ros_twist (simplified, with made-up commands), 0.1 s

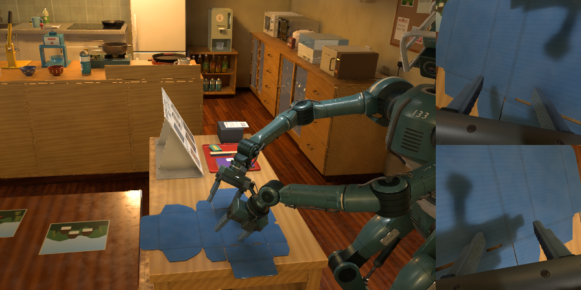R 682 -82 119, 48 31 -82, 86 0 50, 74. L 681 86 120, 49 -31 -81, -86 -3 -51, 74. Base. Camera 881 1077 847, -14 -91 -40, -99 15 3

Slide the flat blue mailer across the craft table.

right_twist: {linear: {x: -0.216, y: -0.003, z: -0.010}, angular: {x: -0.02, y: 0.15, z: -0.02}}
right_gripper: {position: 0.076}
left_twist: {linear: {x: -0.212, y: -0.004, z: -0.007}, angular: {x: 0.01, y: 0.15, z: 0.02}}
left_gripper: {position: 0.076}
cmd_vel: {linear: {x: 0.000, y: 0.000}, angular: {z: 0.00}}
